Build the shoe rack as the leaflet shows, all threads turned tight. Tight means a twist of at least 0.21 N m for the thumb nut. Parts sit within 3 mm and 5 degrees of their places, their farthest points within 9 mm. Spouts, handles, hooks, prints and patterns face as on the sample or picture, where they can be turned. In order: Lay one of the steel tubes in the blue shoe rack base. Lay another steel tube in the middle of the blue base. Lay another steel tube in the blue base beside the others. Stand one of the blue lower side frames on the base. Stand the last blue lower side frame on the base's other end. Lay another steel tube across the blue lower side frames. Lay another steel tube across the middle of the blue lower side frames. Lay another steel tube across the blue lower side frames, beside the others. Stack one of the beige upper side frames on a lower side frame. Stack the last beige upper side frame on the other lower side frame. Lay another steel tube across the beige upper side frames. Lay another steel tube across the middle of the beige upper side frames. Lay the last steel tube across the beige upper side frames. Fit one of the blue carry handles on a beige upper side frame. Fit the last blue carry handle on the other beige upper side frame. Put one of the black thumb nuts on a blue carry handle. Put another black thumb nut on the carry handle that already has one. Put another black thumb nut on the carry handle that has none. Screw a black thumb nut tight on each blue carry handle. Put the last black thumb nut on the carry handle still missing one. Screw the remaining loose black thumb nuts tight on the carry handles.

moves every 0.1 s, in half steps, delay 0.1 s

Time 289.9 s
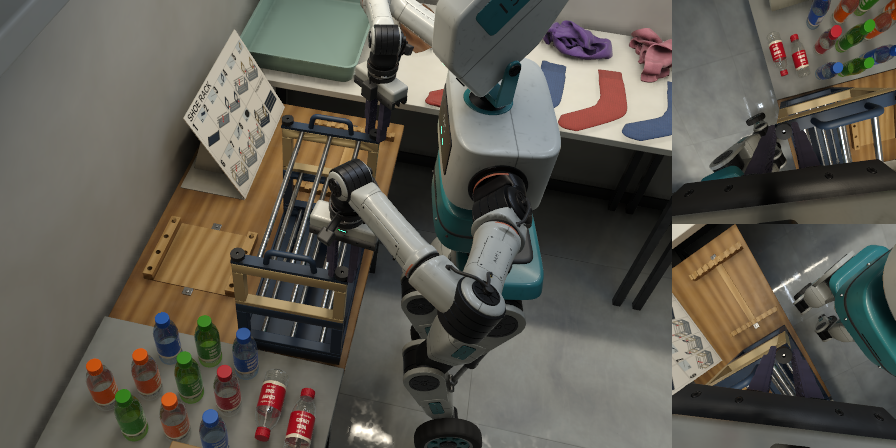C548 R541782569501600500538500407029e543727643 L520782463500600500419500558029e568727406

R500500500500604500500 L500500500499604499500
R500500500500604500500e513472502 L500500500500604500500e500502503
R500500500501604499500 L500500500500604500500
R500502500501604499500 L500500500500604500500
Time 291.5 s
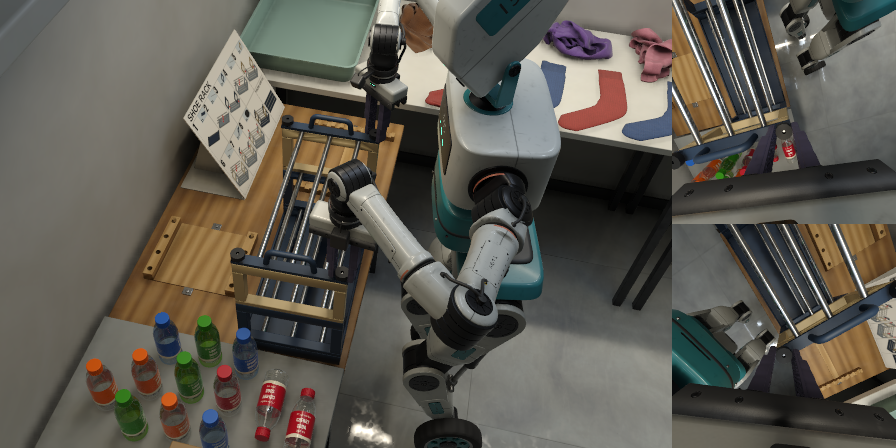C548 R541782569500600500453500588029e556705642 L520782463500600500586500449029e566731406

R500502500501604499500e521468487 L500500500500604500500
R500502500501604499500 L500500500500604500500
R500502500500604500500 L500500500500604500500e500500500
R500502500501604501500 L500500500500604500500
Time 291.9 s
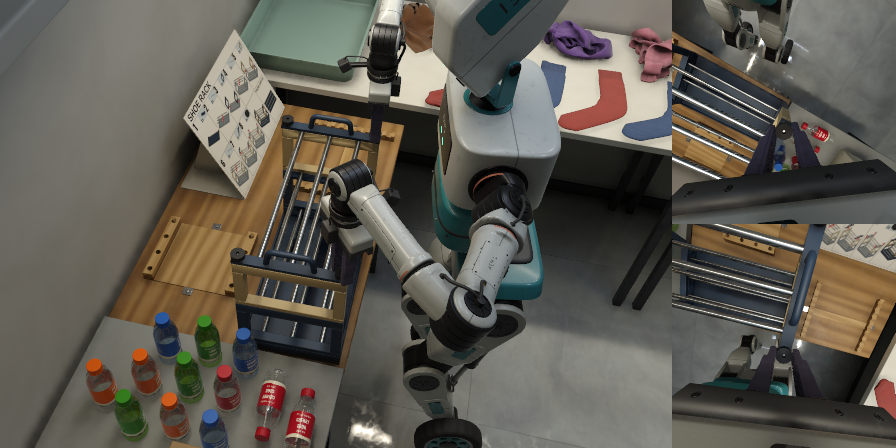C548 R541782569501600500538500592029e560698640 L520782463500600500515500401029e565732406

R501502499503604500500 L500500500500604500500
R501502499501602499500 L500500500500604500500
R501502501500596500500e528468480 L500500500500598500500e499500501
R501502501500560500500 L500500500500562500500
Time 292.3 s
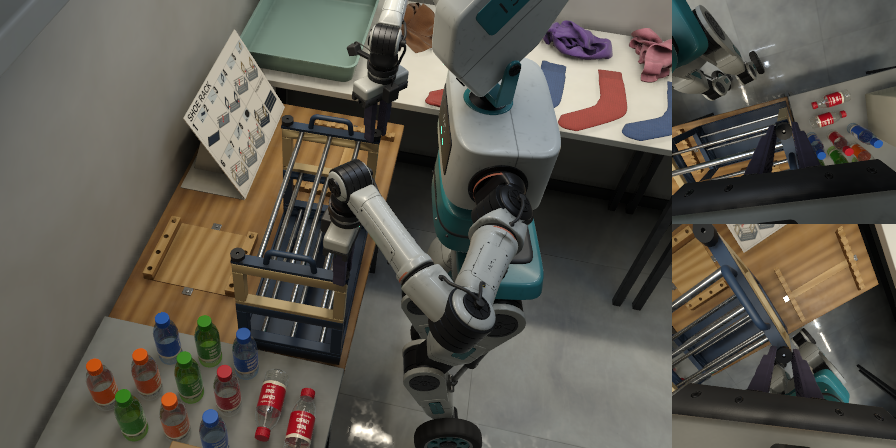C548 R541782569500600500588500548029e566691636 L520782463500600500450500414029e565733405

hold
R500502500501502499500
hold
R500502500501500499510 L500500500499500499510
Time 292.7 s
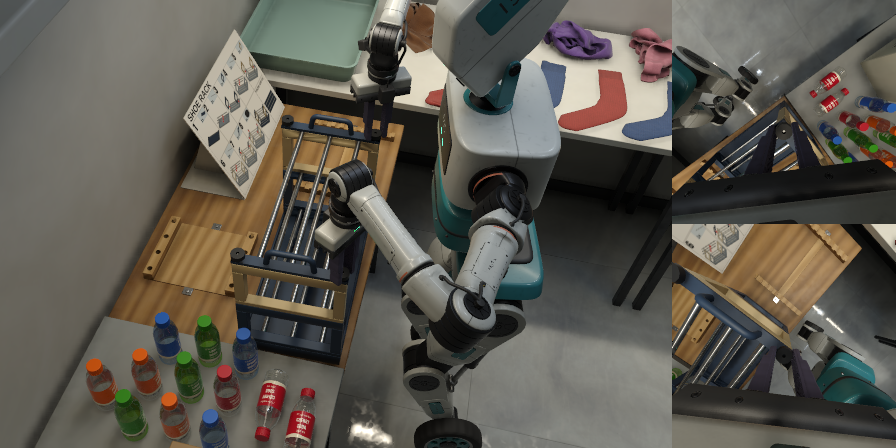C548 R541782569500600500595500531029e566690635 L520782463500600500435500424029e565733405

R500502500500500500509 L500500500499500499509
L500500500500500500500
hold
hold
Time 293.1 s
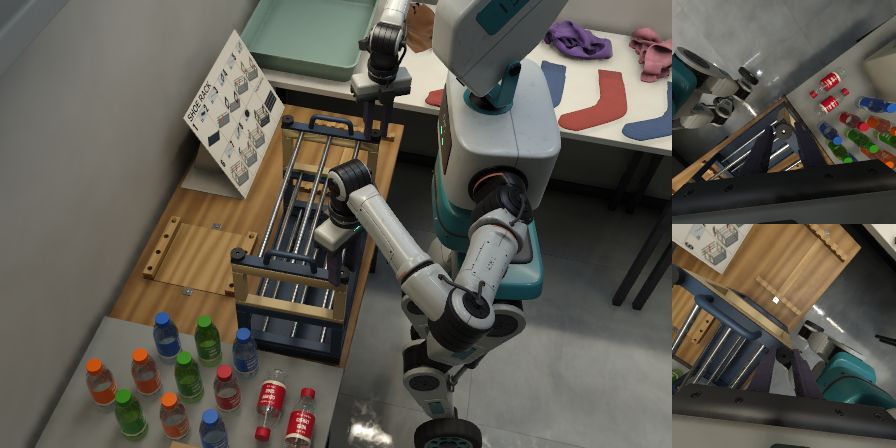C548 R541782569500600500595500531038e566690635 L520782463500600500435500424039e565733405

R500500500
R500498500500490500500 L500500500500492500500
R500500500500454500500 L500500500500456500500
R500500500500418500500 L500498500500418500500
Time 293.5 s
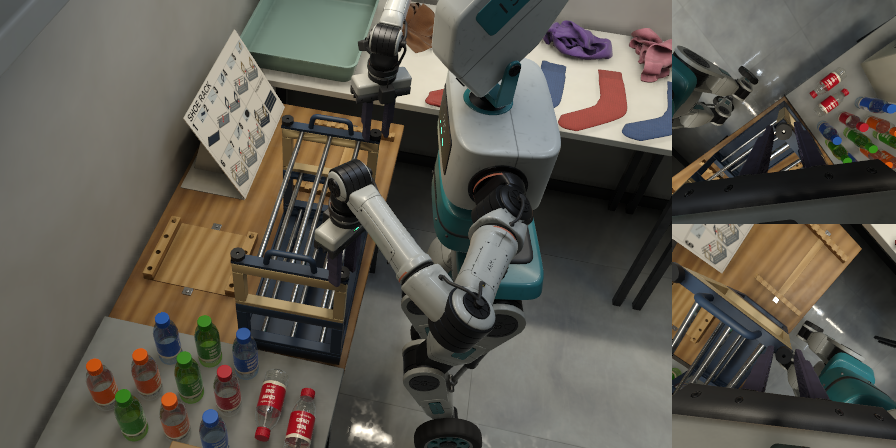C548 R541782569500600500593500538038e565691636 L520782463500600500440500420038e565733405

R500500500500400500500 L499498501500400500500
R500500500500396500500 L500500500500396500500e503494500
R500500500500396500500 L500500500500396500500
R500500500500398500500e480528510 L500500500500396500500
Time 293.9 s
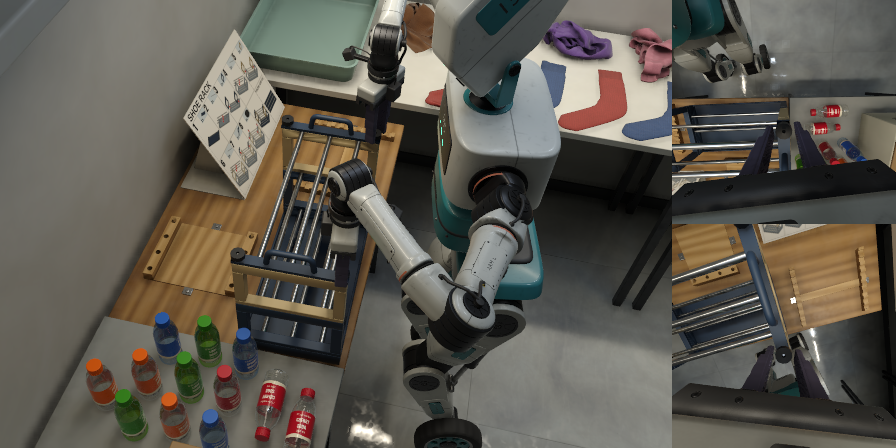C548 R541782569500600500542500591038e559699640 L520782463500600500510500401038e565732406

R500500500499398499500 L500500500500396500500
R497500500499396499500 L500500500500396500500e503492500
R500500500500396500500 L500500500500396500500
R500500500500396500500e484524506 L500500500500396500500
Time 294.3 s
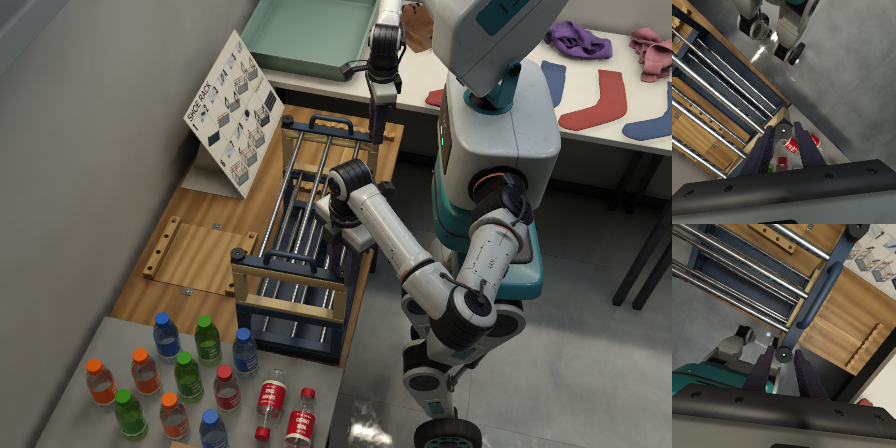C548 R541782569501600500466500594038e555705642 L520782463500600500578500437038e565731406

R500500500500396500500 L500500500500396500500
R500500500500396500500 L500500500501398501500e506492500
R500502500499396499500 L500502500501398501500
R500500500499398499500e486526505 L500500500500396500500
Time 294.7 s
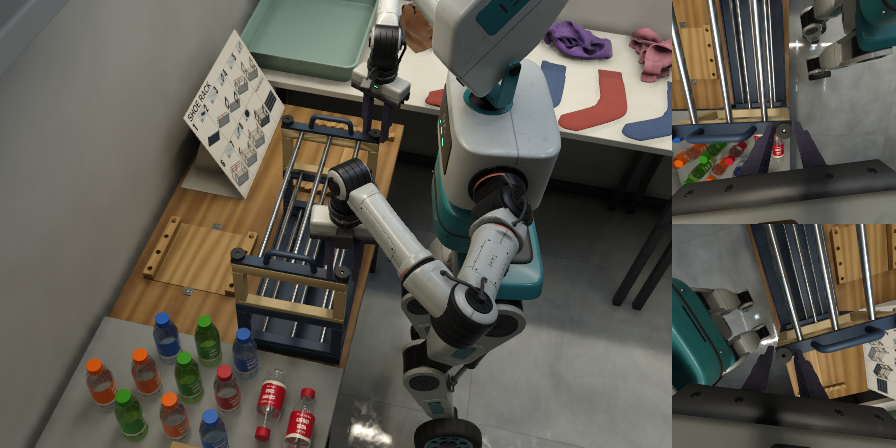C548 R541782569500600500409500542038e551712643 L520782463500600500600500510038e566730406

R500500500500398500500 L500500500500396500500
R500500500500396500500 L500500500500396500500
R500500500500396500500e487524501 L500500500500396500500
R499500499500396500500 L500500500500396500500e503494500
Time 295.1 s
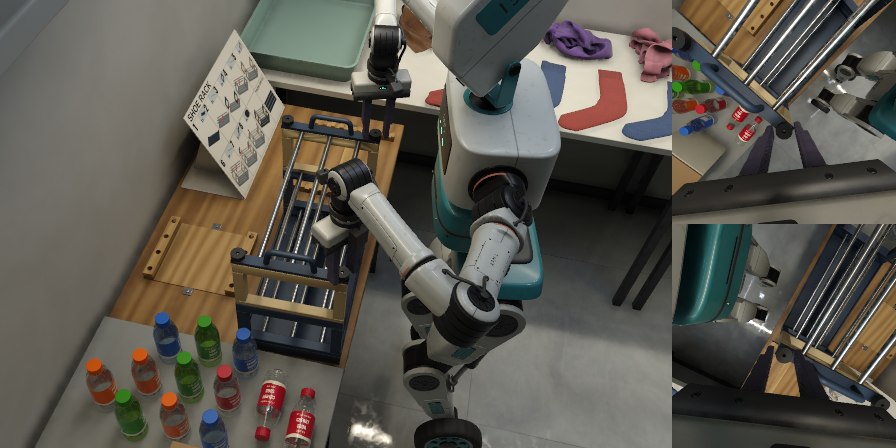C548 R541782569501600500406501466038e548717644 L520782463500600500563500578038e566729406

R500500500500396500500 L500500500500396500500
R500500500499396499500 L500500500500396500500
R500502500499396499500e489522499 L500500500500396500500e506492500
R500502500500398500500 L500500500500396500500
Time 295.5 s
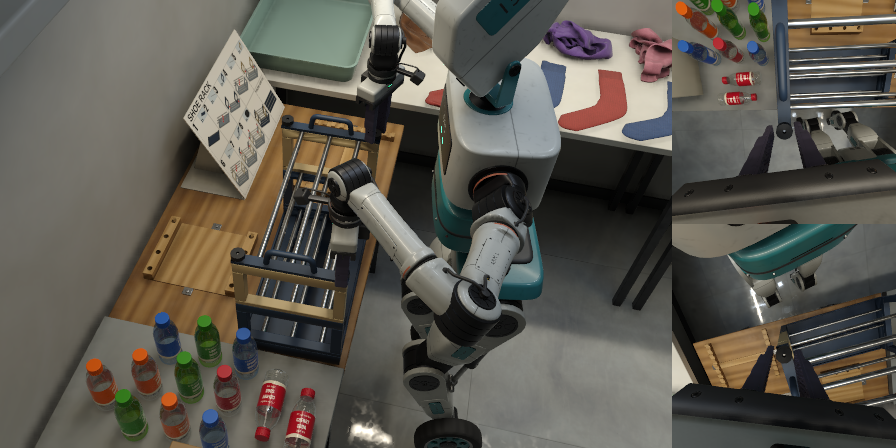C548 R541782569501600500467500406038e545722644 L520782463500600500480500598038e567728406

R503500500500398500500 L500500500500396500500
R500500500500396500500 L500500500500396500500
R497500500500396500500e490520495 L500500500500396500500e504490502
R500500500500396500500 L500500500500398500500
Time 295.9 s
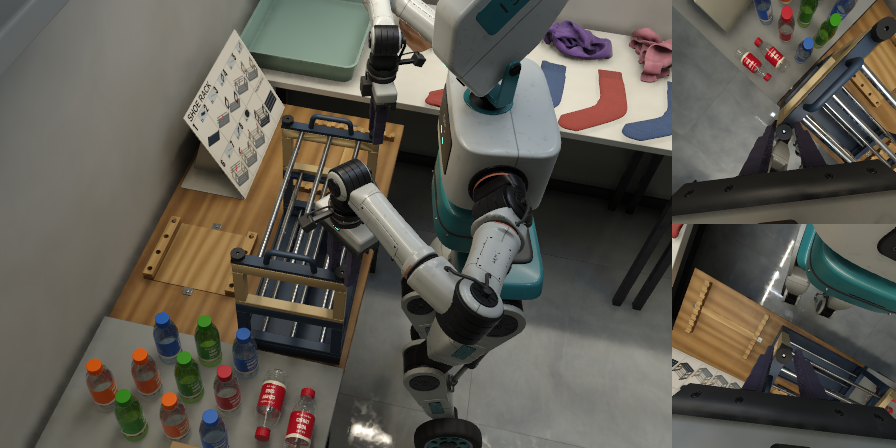C548 R541782569501600500534500406038e542728643 L520782463500600500422500563038e567727406

R503500500500396500500 L500500500500398500500
R500500500500404500500e490520495 L500500500500404500500
R499500501500440500500 L500500500500438500500
R500500500500478500500
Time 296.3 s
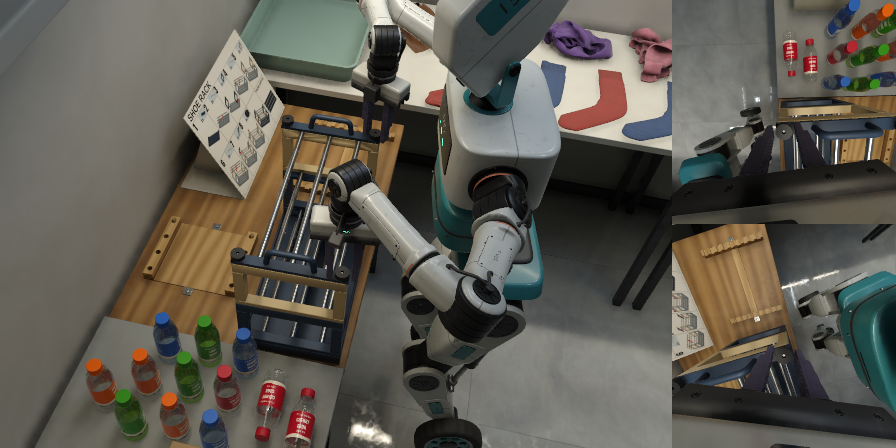C548 R541782569501600500588499452038e541732642 L520782463500600500400500496038e568726406

hold
hold
R500500500500502500462 L500500500500500500462
hold
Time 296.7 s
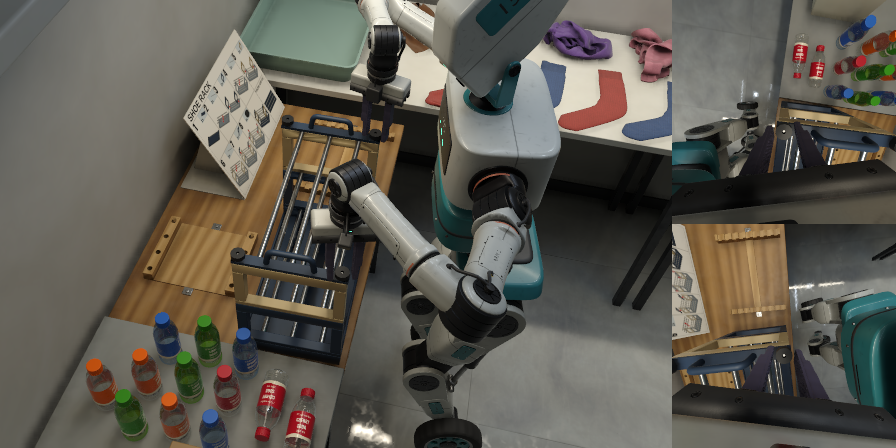C548 R541782569501600500590499456038e541732642 L520782463500600500400500492038e568726406

hold
hold
hold
hold
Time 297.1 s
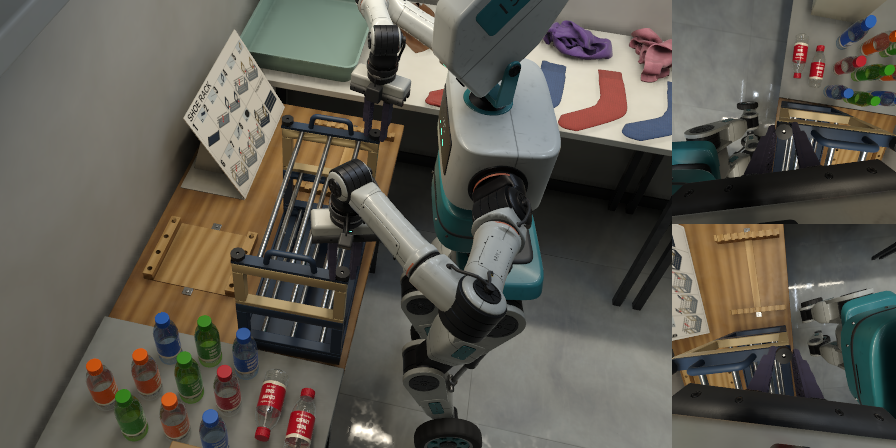C548 R541782569501600500589499455029e541732642 L520782463500600500400500492029e568726406

R500500500500506500500 L500500500500508500500
R500500500500544500500 L500500500500544500500
R500500500500582500500 L500500500500580500500e499498501
R500500500501600501500 L500500500500598500500
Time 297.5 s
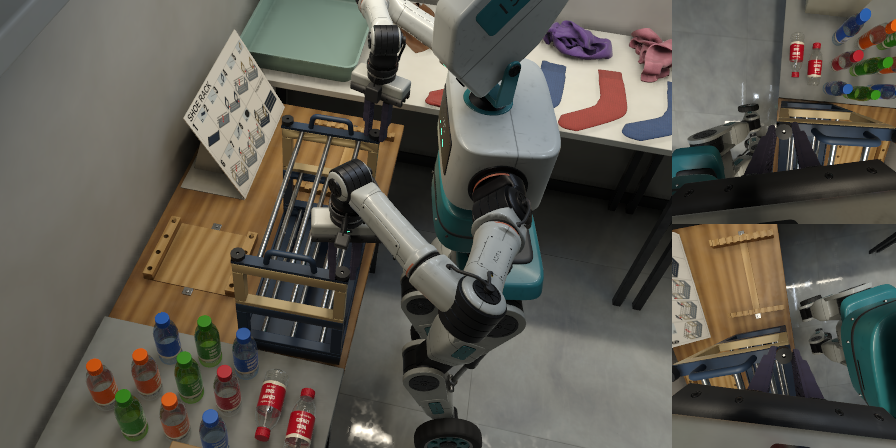C548 R541782569501600500577499436029e541730643 L520782463500600500401500515029e568726406

R500500500501604501500e511472503 L500500500499602501500
R500500500500604500500 L500500500500602500500
R500500500500604500500 L500500500500600500500
R500500500501604499500e513472502 L500500500500600500500
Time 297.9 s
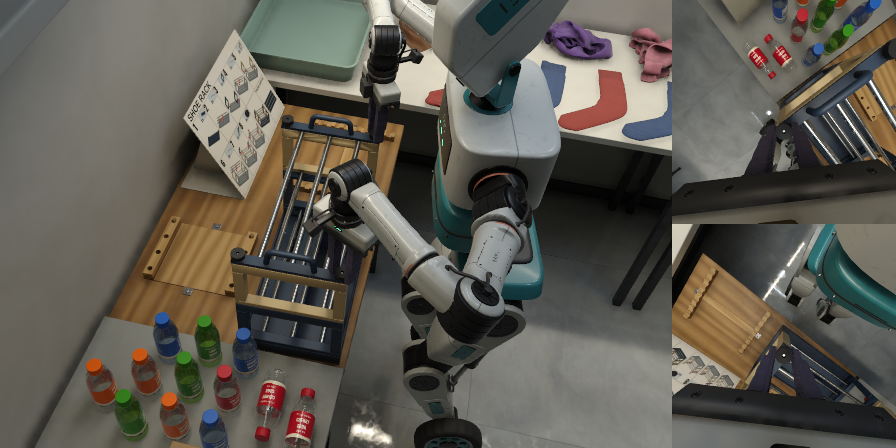C548 R541782569500600500510500400029e544725643 L520782463500600500438500579029e567728406

R500500500501604499500 L500500500500602500500
R499500501501602501500 L500500500500602500500e500500500
R500500500501602501500 L500500500500602500500
R500500500500604500500e513474499 L500500500500602500500
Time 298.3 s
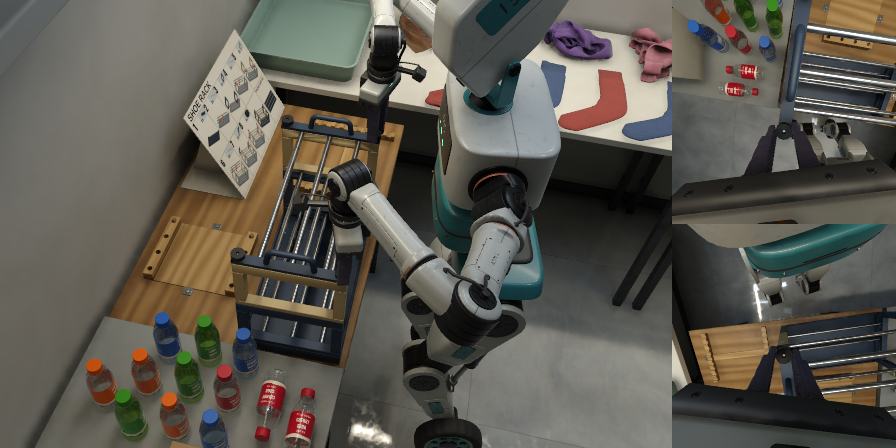C548 R541782569500600500430500429029e547719644 L520782464500600500520500598029e567728406

R500500500501604499500 L500500500500602500500
R500500500501604499500 L500500500500600500500
R501500501500604500500e517472498 L499500499500600500500
R501500501500604500500 L499500499500602500500
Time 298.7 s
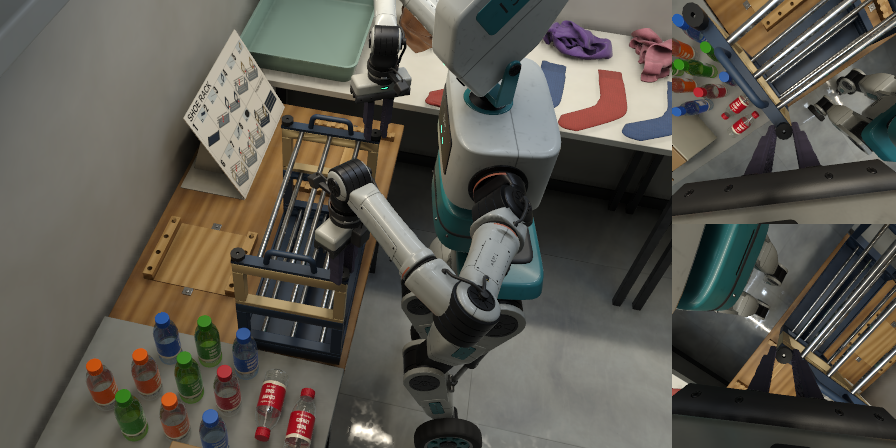C548 R541782569500600500401500490029e550714644 L520782464500600500576500565029e566730406

R500500500501604499500 L500500500500602500500e500500500
R500500500501604499500 L500500500499602501500
R500500500500604500500e519472497 L500500500500602500500
R500500500500602500500 L500500500500602500500
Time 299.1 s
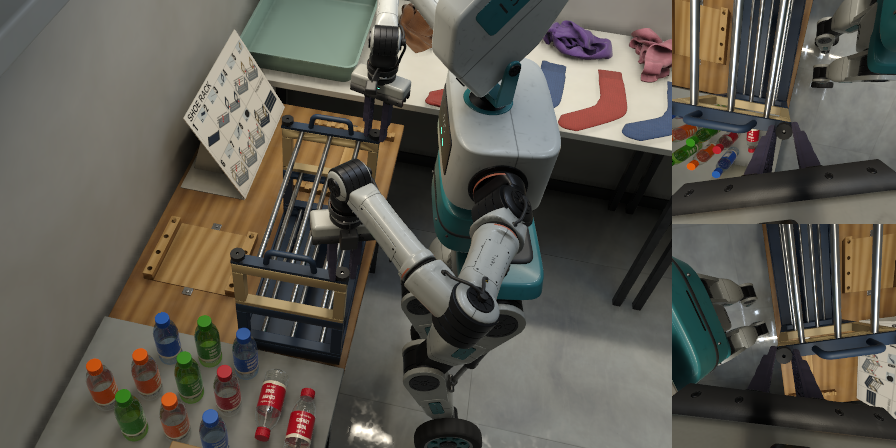C548 R541782569500600500429500570029e553708643 L520782463500600500599500484027e566731406

R500500500500604500500 L500500500500602500500
R500500500500604500500e520468493 L500500500500604500500e501500501
R500500500501604501500 L500500500500604500500
R500500500501604501500 L500500500500604500500
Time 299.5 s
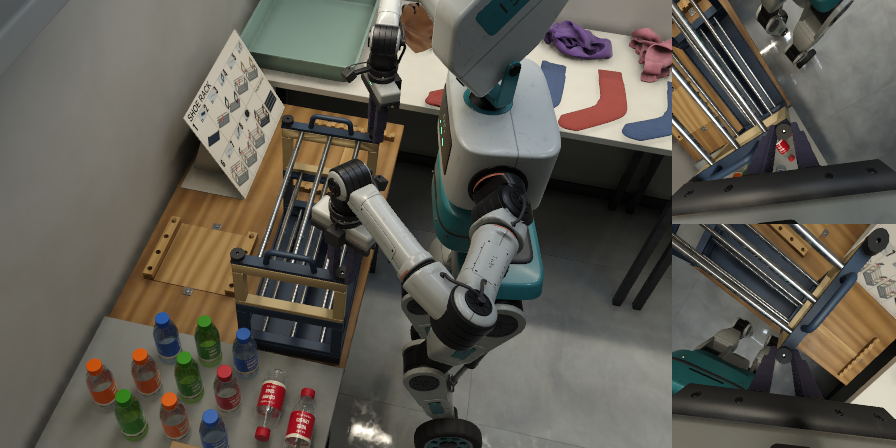C548 R541782569501600500489500599027e557702641 L520782463500600500568500427028e566731405

R500498500500606500500 L500500500500598500500
R500498500500608500500e526466484 L500500500500562500500
R500500500501600499500 L500500500500524500500
R500500500501564499500
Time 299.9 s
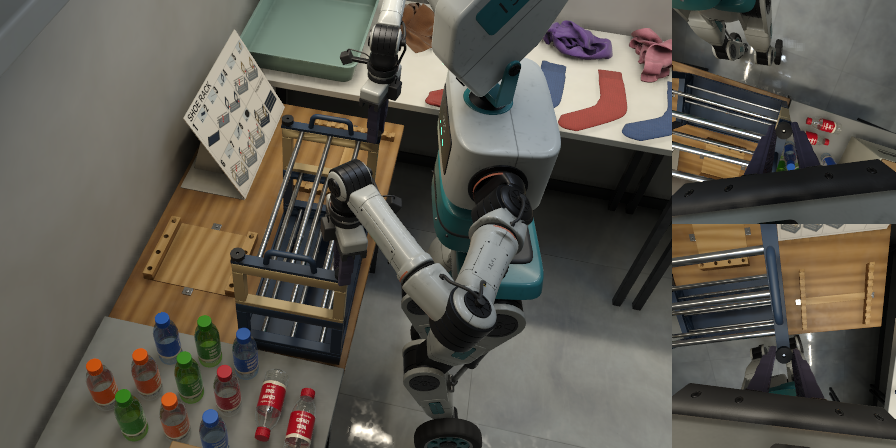C548 R541782569500600500561500579030e562695638 L520782463500600500520500402028e565733405

hold
hold
hold
R500500500501538501500 L500500500499538499500
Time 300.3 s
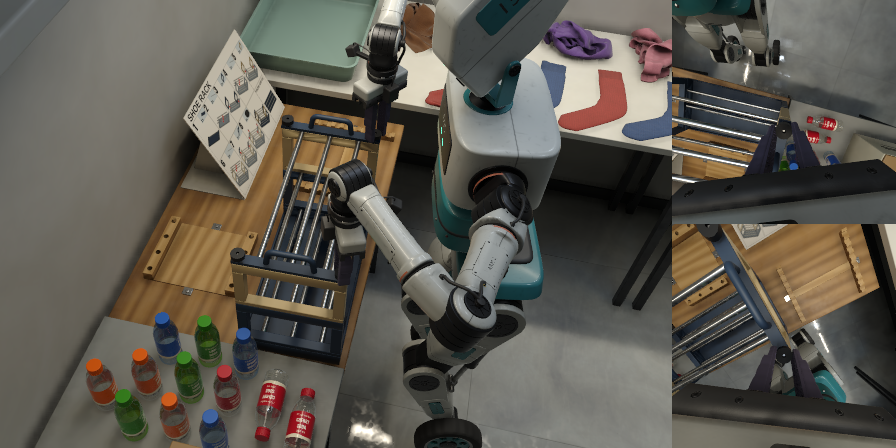C548 R541782569501600500575499566028e562694638 L520782463500600500519500402028e565733405

R500500500501572501500 L500500500499572499500e499494501
R501500501500554500500 L501500499500554500500
hold
hold
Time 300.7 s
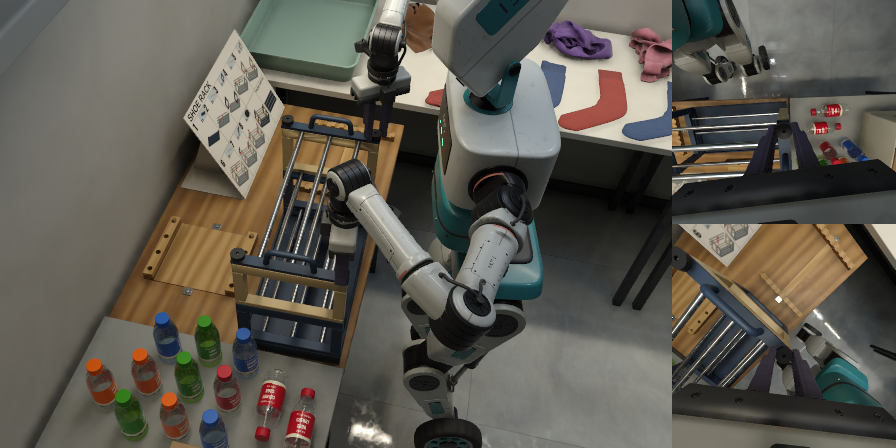C548 R541782569500600500593500538028e565691636 L520782463500600500485500401028e565732405

hold
L501500501
R500498500500504500510 L500500503500502500510
hold
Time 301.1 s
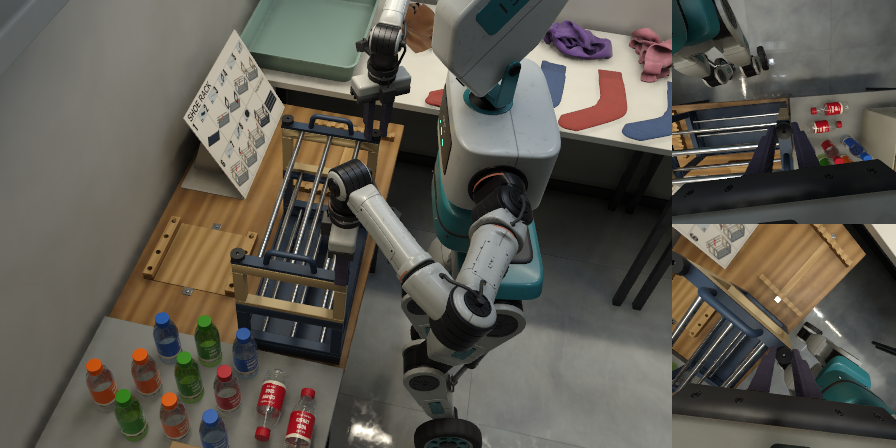C548 R541782569500600500593500537028e565691636 L520782463500600500485500401028e565732406

hold
L500500500500502500500
hold
hold
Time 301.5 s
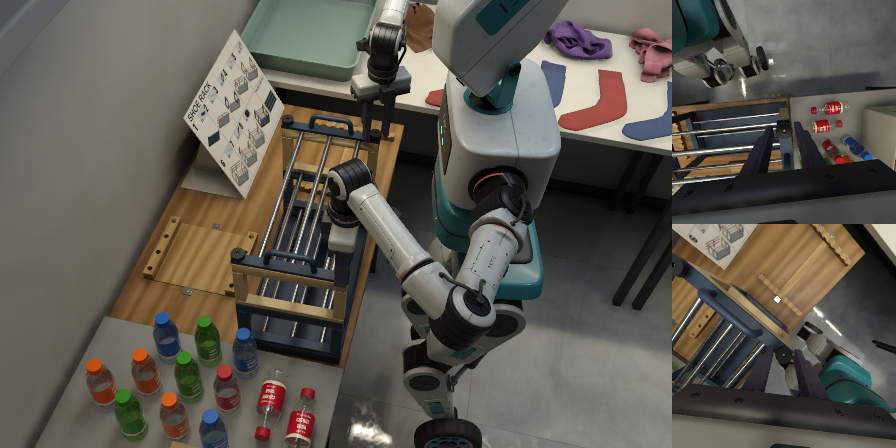C548 R541782569500600500593500536038e565691636 L520782464500600500484500401038e565732406

L500498500
R500490500 L500488500
R500474500 L500474500
R500456500 L500456500
R500444500 L501444501
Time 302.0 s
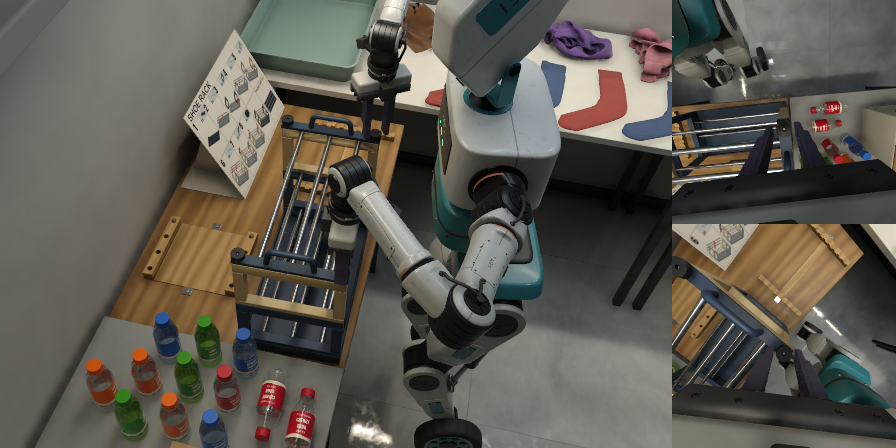C548 R541778569500600500593500536038e567691637 L520778464500600500484500401038e564730406

R501438499 L501438501
R501440499 L500440500
R500454500 L500452500
R500468500 L500468500
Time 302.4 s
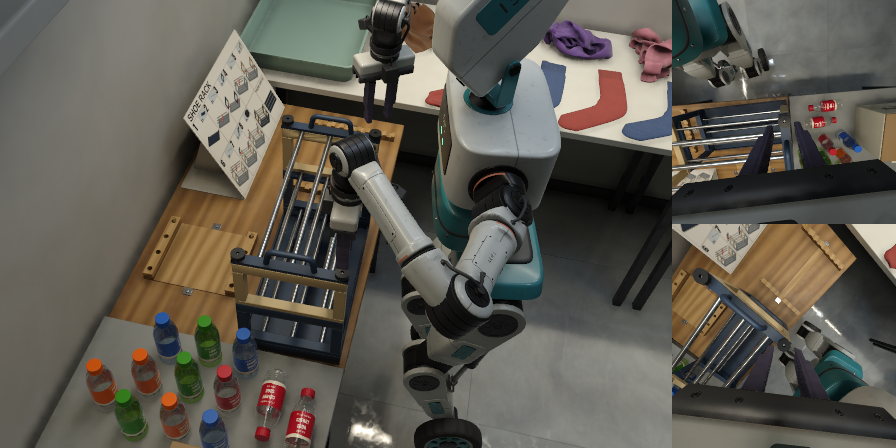C548 R541764569500600500593500536038e571689638 L520764464500600500484500401038e562726409

R500484500 L500484500
hold
hold
hold
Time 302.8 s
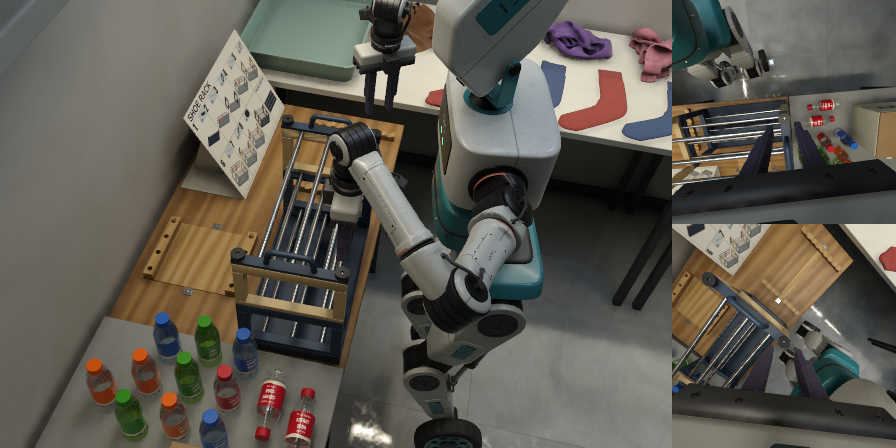C548 R541762569500600500593500536038e571689638 L521762464500600500484500401038e562725409

hold
hold
hold
hold
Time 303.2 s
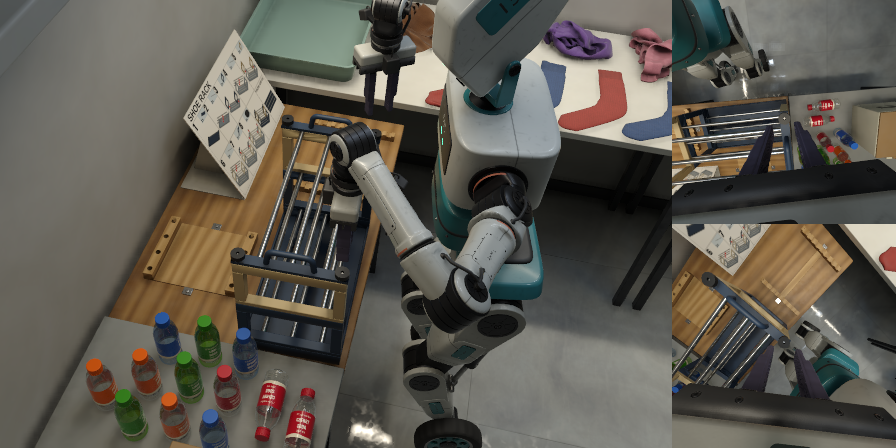C548 R541762569500600500593500536038e571689638 L520762464500600500484500401038e562725409

hold
hold
hold
hold
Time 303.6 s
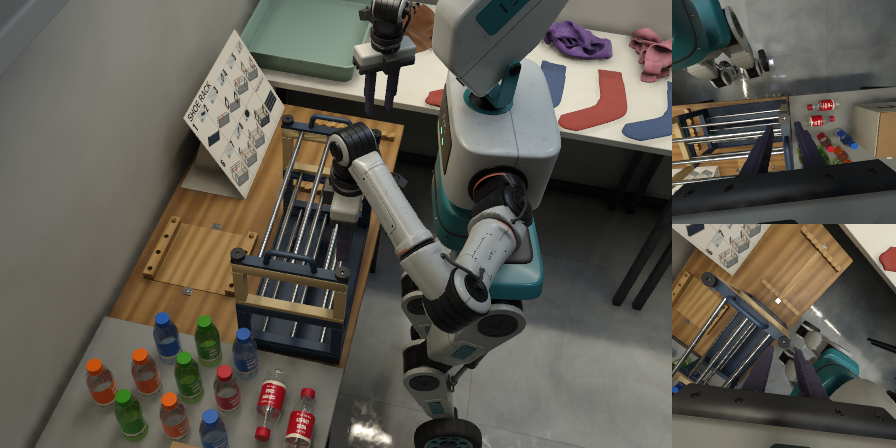C548 R541762569500600500593500536038e571689638 L520762464500600500484500401038e562725409

done
